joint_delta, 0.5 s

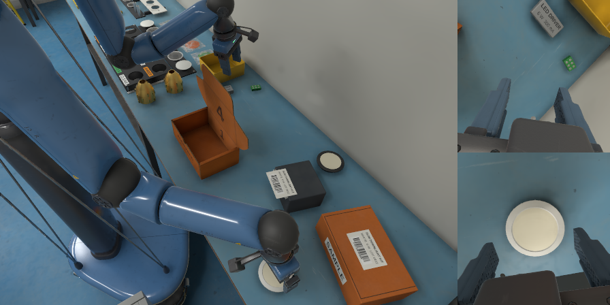R joints 24 13 83 6 -90 -47, 508 -378 866, 13 6 -99, 40 -91 0, 94. L joints 0 3 117 -10 -111 138, 466 254 992, 16 17 -97, 58 78 23, 56. Torso joints 776. Base. Camera 373 -604 1578, 6 63 -77, 100 -9 0

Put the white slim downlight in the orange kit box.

R500500500500500500500 L633556290571502760500 B500500500
